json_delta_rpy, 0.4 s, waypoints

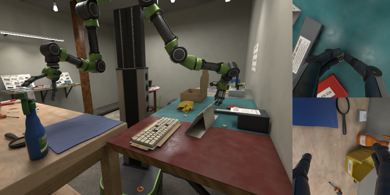R 472 -261 196, 64 -7 -77, 76 -8 64, 126, tips 0 -75 146, 12 74 147, -12 74 147. L -70 650 41, 16 -23 -96, -97 -21 -11, 6, tips 0 13 145, 12 -6 146, -12 -12 147. Base. Camera 978 506 296, -92 -33 -21, -33 94 -4

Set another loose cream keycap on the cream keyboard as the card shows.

{"right": {"position": {"x": -0.1, "y": -0.5, "z": -0.2}, "rotation": {"roll": 0.1, "pitch": 0.0, "yaw": 0.0}, "index": {"index_x": 0.0, "index_y": -0.1, "index_z": 0.0}, "middle": {"middle_x": 0.0, "middle_y": -0.1, "middle_z": 0.0}}, "left": {"position": {"x": 65.0, "y": -33.8, "z": 79.6}, "rotation": {"roll": -3.0, "pitch": 2.1, "yaw": -21.5}, "grip": 0.02, "thumb": {"thumb_x": 0.0, "thumb_y": -1.5, "thumb_z": -0.4}, "index": {"index_x": 0.0, "index_y": -0.1, "index_z": 0.0}, "middle": {"middle_x": 0.0, "middle_y": 2.7, "middle_z": -0.8}}}
